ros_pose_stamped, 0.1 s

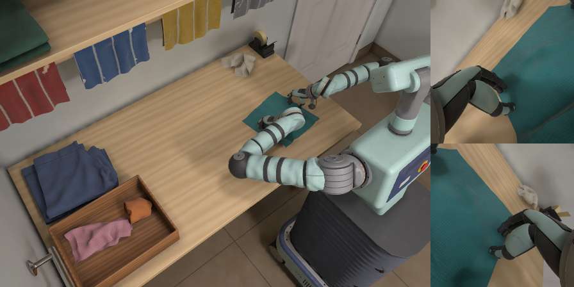R 498 -81 819, 1 0 -100, 98 18 1, 32, tips 12 18 104, 17 62 106, 3 62 106. L 465 112 819, 0 0 -100, -98 -18 0, 31, tips 13 -17 104, 18 -61 105, 3 -62 106. Base. Camera -104 854 2052, 44 -35 -83, -61 -79 2
right_pose: {position: {x: 0.4977, y: -0.0812, z: 0.8195}, orientation: {x: 0.639, y: 0.769, z: 0.003, w: 0.005}}
right_gripper: {position: 0.0317}
right_thumb: {thumb_x: 0.0123, thumb_y: 0.0176, thumb_z: 0.1044}
right_index: {index_x: 0.0174, index_y: 0.0619, index_z: 0.1056}
right_middle: {middle_x: 0.0033, middle_y: 0.0619, middle_z: 0.1057}
left_pose: {position: {x: 0.4646, y: 0.1117, z: 0.8192}, orientation: {x: -0.768, y: 0.640, z: 0.001, w: 0.002}}
left_gripper: {position: 0.0315}
left_thumb: {thumb_x: 0.0126, thumb_y: -0.0174, thumb_z: 0.1041}
left_index: {index_x: 0.0176, index_y: -0.0611, index_z: 0.1053}
left_middle: {middle_x: 0.0033, middle_y: -0.0618, middle_z: 0.1055}
base: {forward: 0.0000, left: 0.0000, turn_left: 0.000}

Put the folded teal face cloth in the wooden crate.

right_pose: {position: {x: 0.4987, y: -0.0812, z: 0.8139}, orientation: {x: 0.639, y: 0.769, z: 0.003, w: 0.005}}
right_gripper: {position: 0.0318}
right_thumb: {thumb_x: 0.0122, thumb_y: 0.0173, thumb_z: 0.1044}
right_index: {index_x: 0.0174, index_y: 0.0621, index_z: 0.1056}
right_middle: {middle_x: 0.0034, middle_y: 0.0621, middle_z: 0.1057}
left_pose: {position: {x: 0.4646, y: 0.1117, z: 0.8191}, orientation: {x: -0.768, y: 0.640, z: 0.001, w: 0.002}}
left_gripper: {position: 0.0317}
left_thumb: {thumb_x: 0.0126, thumb_y: -0.0170, thumb_z: 0.1041}
left_index: {index_x: 0.0175, index_y: -0.0613, index_z: 0.1053}
left_middle: {middle_x: 0.0033, middle_y: -0.0617, middle_z: 0.1055}
base: {forward: -0.0001, left: 0.0002, turn_left: 0.001}
